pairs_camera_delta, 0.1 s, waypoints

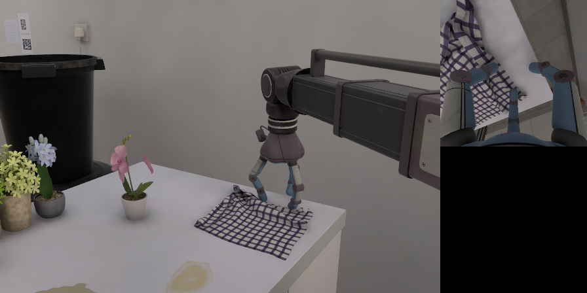R 134 108 943, 4 94 33, 100 -1 -9, 61, tips 0 -39 147, 33 19 147, -34 19 147. Camera 1367, 0 -96 -28

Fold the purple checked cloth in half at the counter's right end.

position x=+0 y=+4 z=+1 grip=+1 thumb thumb_x=+0 thumb_y=+0 thumb_z=+0 index index_x=+0 index_y=+0 index_z=-1 middle middle_x=+0 middle_y=+0 middle_z=-1
